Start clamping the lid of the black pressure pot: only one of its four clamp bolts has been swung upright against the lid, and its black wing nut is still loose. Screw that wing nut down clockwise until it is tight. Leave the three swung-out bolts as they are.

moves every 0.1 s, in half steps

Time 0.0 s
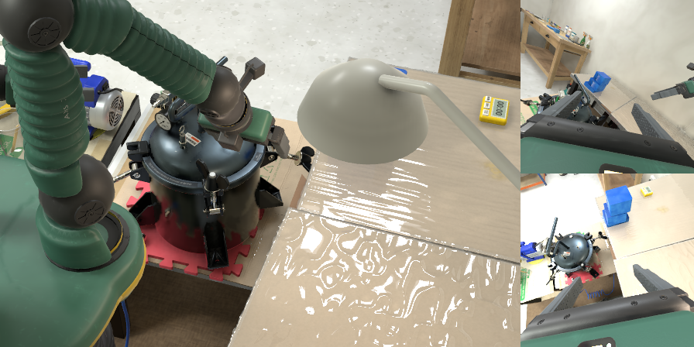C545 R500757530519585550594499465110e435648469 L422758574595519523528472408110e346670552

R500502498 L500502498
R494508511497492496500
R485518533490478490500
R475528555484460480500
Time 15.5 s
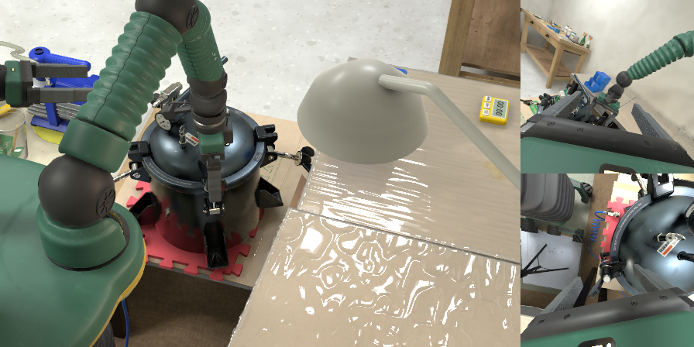C545 R478823573500600500475500597110e467690532 L422758574595519523528472408110e346670552

R500502498500380500500e541504481
R500502498500380500500
R502500498500384500500
R500500498500410500500
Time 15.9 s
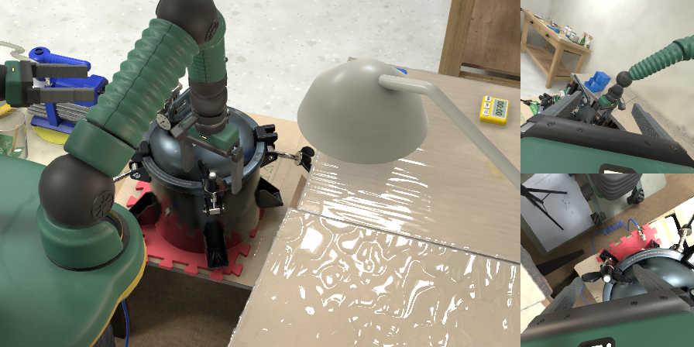C545 R478823573500600500410500544110e475691529 L422758574595519523528472408110e346670552

R500502498500440500460
R498502498500464500460
R500502500500484500462
R500502500500504500500
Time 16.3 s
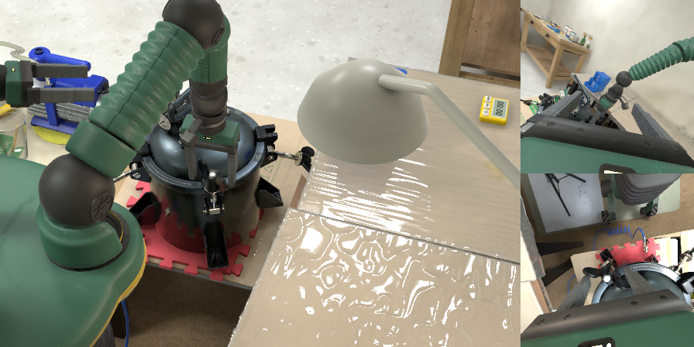C545 R478823573500600500403500523067e477692528 L422758574595519523528472408110e346670552

R500502498500526500500
R498502498500564500500
R500502498500598500500
R498500498500616500500e469488511
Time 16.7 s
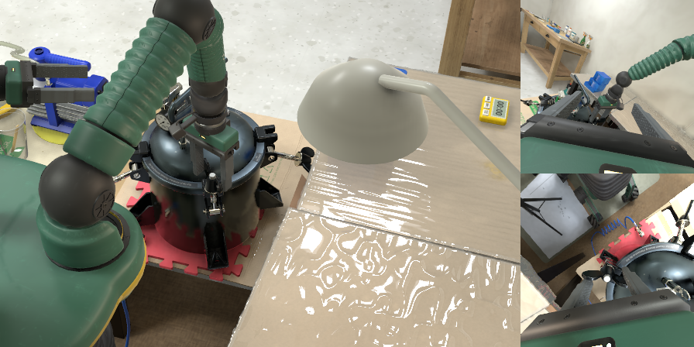C545 R478823573500600500428500569065e473691530 L422758574595519523528472408110e346670552

R500500498500618500500
R500500498500618500500
R498500498500618500500
R498500500500618500500
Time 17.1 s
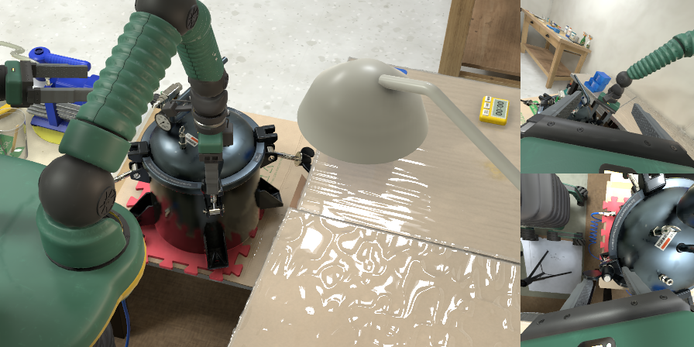C545 R478823573500600500506500600065e466690533 L422758574595519523528472408110e346670552

R498502500500616500500
R500502498500616500500
R500500498500616500500e467498510
R500500498500618500500
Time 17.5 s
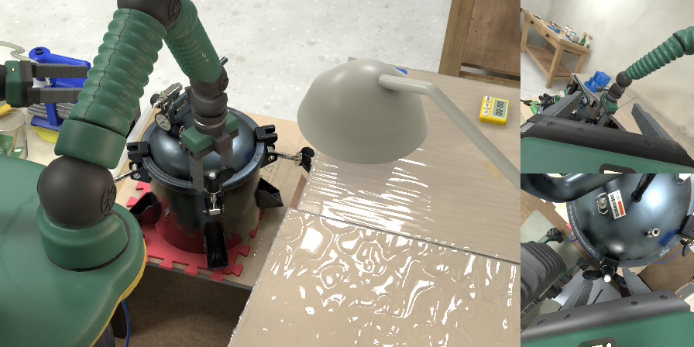C545 R478823573499600500580500561065e459690535 L422758574595519523528472408110e346670552

R500500500500618498500
R500502498500618498500
R500502498500614500500e467502510
R500502498500594500500
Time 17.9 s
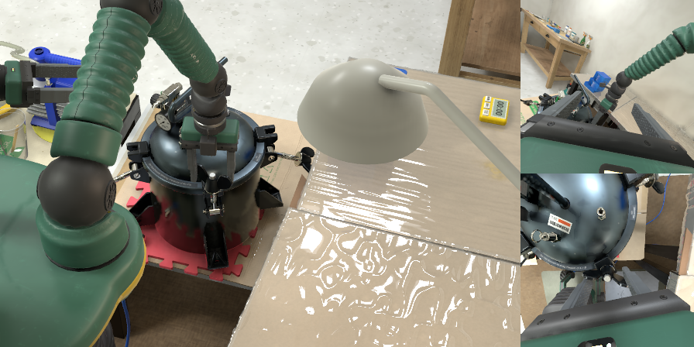C545 R478823573500600500599501484066e452691538 L422758574595519523528472408110e346670552

R500502500500570500500
R500502498500544500500
hold
hold
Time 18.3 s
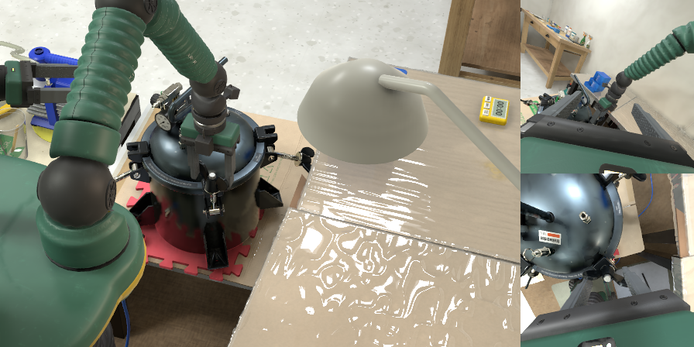C545 R478823573500600500595500468066e450691539 L422758573595519523528472408110e346670552

R500502498500494500524
R500496498500470500500
R500472498500474498500
R500444498
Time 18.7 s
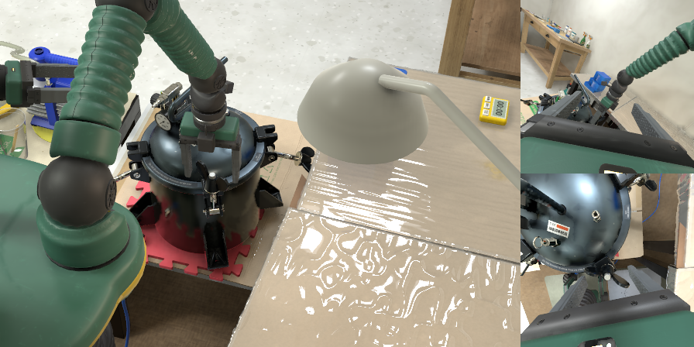C545 R478821573500600500599500484090e450689538 L422758574595519523528472408110e346670552

R499418494508502497500
R498404490515502495500
R496406487517500495500
R493418483515500493500
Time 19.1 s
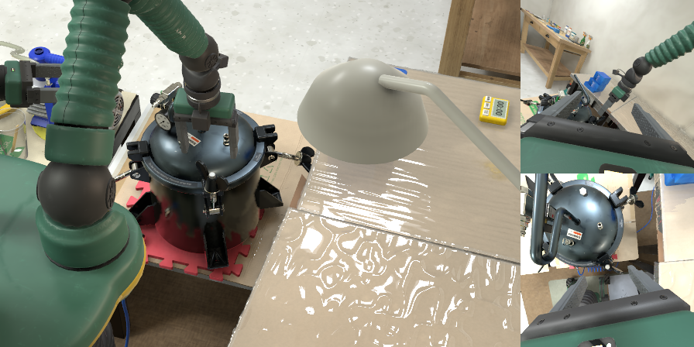C545 R477802572503600509599498483090e446673527 L422758574595519523528472408110e346670552

R495440483513500494500
R496462487510500496500
R499484492
R499496496
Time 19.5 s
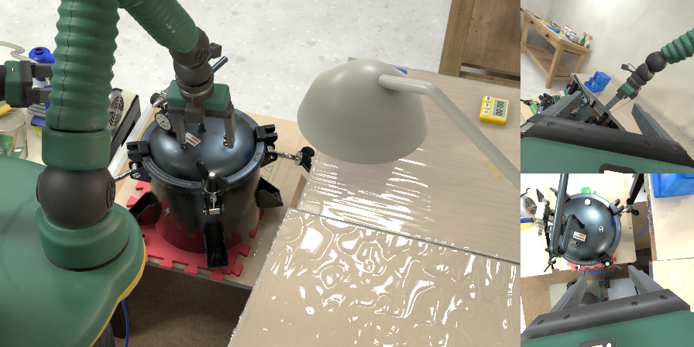C545 R476792569507598516599496483090e444665518 L422758573595519523528472408110e346670552

hold
hold
hold
hold
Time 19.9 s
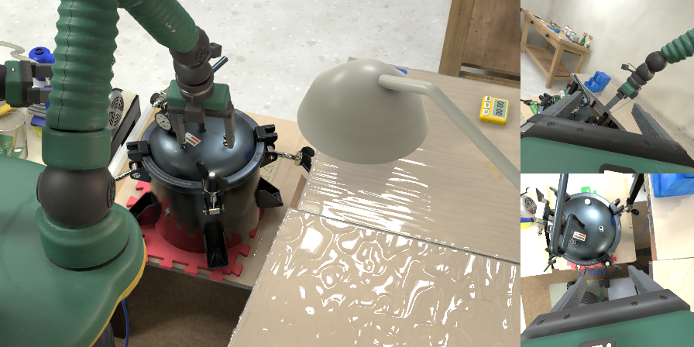C545 R476792569506598516599496483090e444665518 L422758574595519523528472408110e346670552

hold
hold
hold
hold
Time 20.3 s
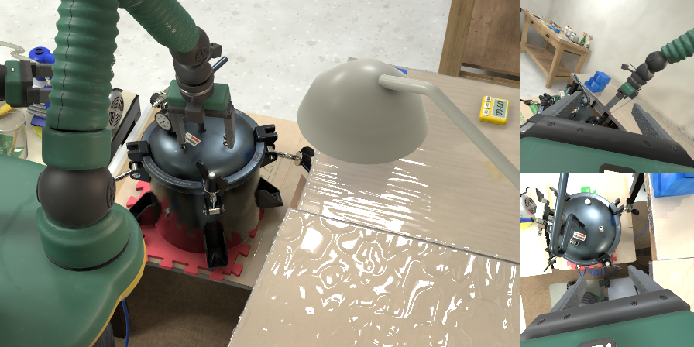C545 R476792569506598516599496483090e444665518 L422758574595519523528472408110e346670552

hold
hold
hold
hold
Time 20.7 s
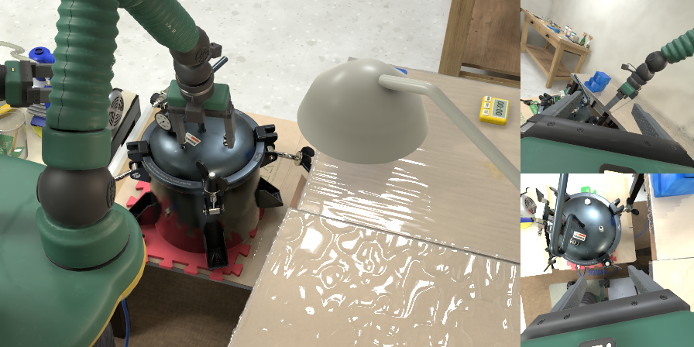C545 R476792569506598516599496483090e444665518 L422758574595519523528472408110e346670552

hold
hold
hold
hold
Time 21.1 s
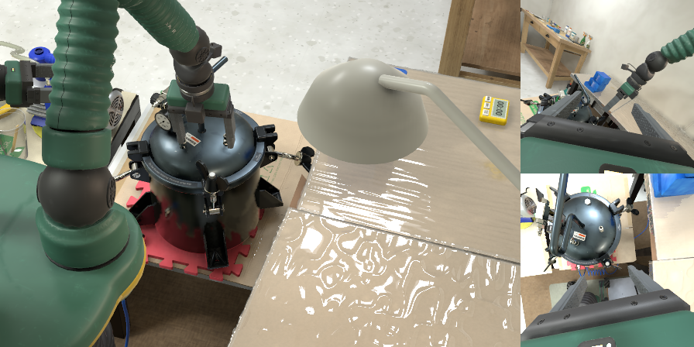C545 R476792569506598516599496483090e444665518 L422758574595519523528472408110e346670552

done
